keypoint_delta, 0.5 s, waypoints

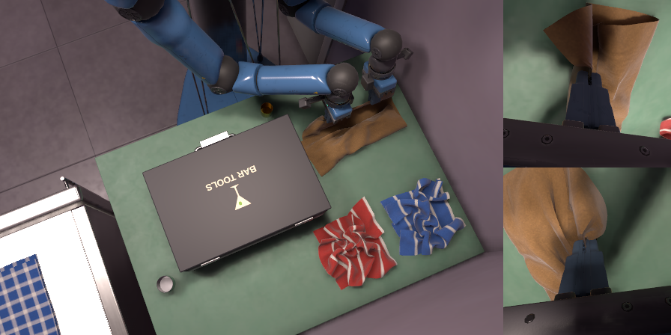R 227 1269 441, 3 100 -8, -39 9 92, 2. L 355 1269 497, 10 96 -25, 37 -27 -89, 2. Base. Camera 1339, 0 97 22, 100 0 0

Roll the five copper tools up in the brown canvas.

R508493480505497491509499482 L510492475502499499506497491 B500500500
